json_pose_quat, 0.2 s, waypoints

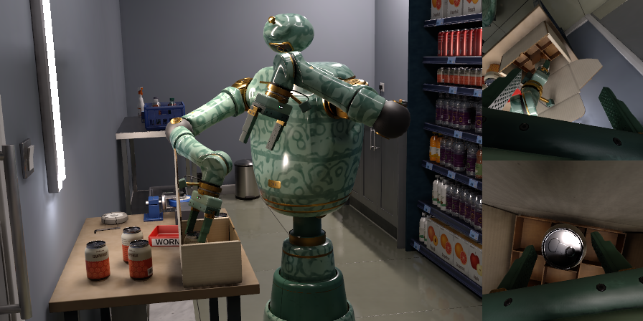R 478 18 910, 37 -6 -93, -17 -99 0, 77. L 408 226 1193, 34 -24 -91, 93 21 29, 110. Base. Camera 1394 1368 1417, -62 -76 -18, -77 64 -4
{"right": {"position": [0.478, 0.018, 0.910], "rotation": [0.015, 0.978, -0.084, 0.193], "gripper": 0.077}, "left": {"position": [0.408, 0.226, 1.193], "rotation": [0.213, 0.628, 0.749, 0.018], "gripper": 0.110}, "base": [0.000, 0.000, 0.000]}

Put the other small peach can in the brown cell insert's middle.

{"right": {"position": [0.470, 0.021, 0.953], "rotation": [0.011, 0.977, -0.085, 0.193], "gripper": 0.080}}
